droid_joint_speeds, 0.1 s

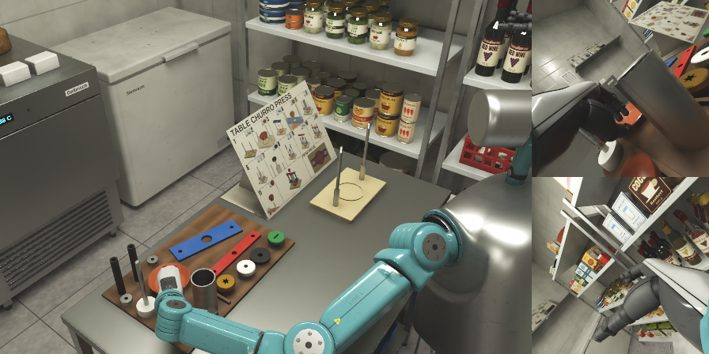R joints 93 42 -7 127 34 -106 119, 499 -316 547, 86 50 3, 50 -86 -2, 96, tips 15 -12 123, 21 106 124, 4 106 125. L joints 152 117 -127 66 128 -54 -71, 400 697 58, 49 -5 -87, -87 9 -49, 14, tips 15 -32 124, 24 -62 126, 6 -61 125. Torso joints 211. Base. Camera -438 817 991, 74 -33 -59, -41 -91 0

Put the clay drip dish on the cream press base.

[0.00, 0.00, -0.01, 0.00, -0.01, 0.00, 0.00, 0.00, 0.000, 0.000, 0.000, 0.000, 0.000, 0.000, 0.000, 0.000, 0.000, 0.03, -0.01, -0.03, -0.02, 0.00, 0.01, 0.00, 0.85, 0.000, 0.000, 0.000, 0.000, 0.000, 0.000, 0.000, 0.000, 0.000, 0.000, 0.000, 0.000, 0.00]
